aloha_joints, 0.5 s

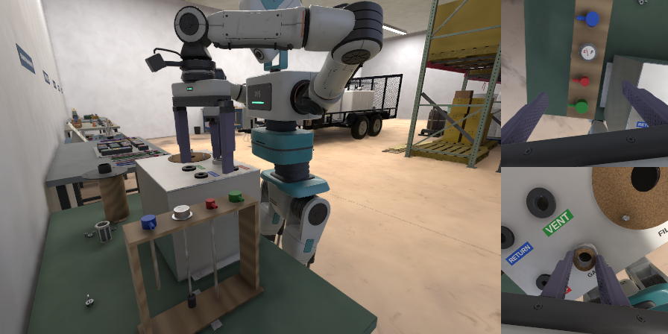R joints 110 6 -96 103 -71 82 129, 334 44 333, 0 0 -100, -56 -83 1, 38. L joints 131 58 -123 94 -70 92 -123, 460 360 391, 0 0 -100, 44 -90 0, 128. Torso joints 399. Base. Camera 576 847 522, -40 -87 -28, -91 42 -2
[2.281, 1.010, -2.139, 1.642, -1.215, 1.607, -2.155, 1.00, 1.918, 0.104, -1.674, 1.805, -1.244, 1.436, 2.251, 0.30, 0.399, 0.000, 0.000, 0.000]

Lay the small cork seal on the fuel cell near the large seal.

[2.281, 1.010, -2.139, 1.641, -1.215, 1.607, -2.155, 1.00, 1.908, 0.110, -1.684, 1.816, -1.259, 1.423, 2.257, 0.27, 0.399, 0.000, 0.000, 0.000]
